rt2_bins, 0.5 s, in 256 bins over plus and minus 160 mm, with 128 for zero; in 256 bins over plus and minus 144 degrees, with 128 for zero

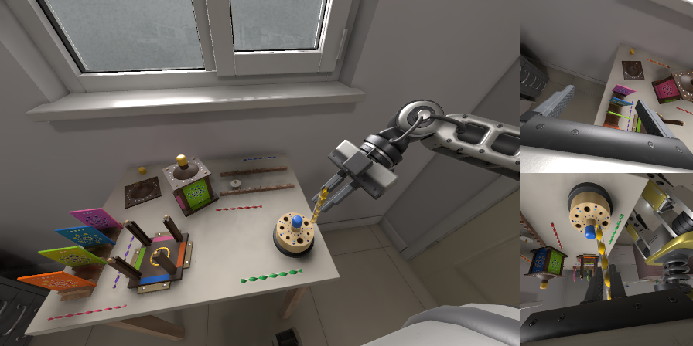R 299 -199 188, -11 71 -70, -96 -26 -11, 12. L 391 420 255, 64 1 -77, 2 -100 0, 110. Base. Camera 120 -21 473, 71 -18 -68, -25 -97 0

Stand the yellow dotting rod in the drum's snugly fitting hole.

0 123 144 104 135 135 123 255 128 128 128 128 128 128 0 128 128 128
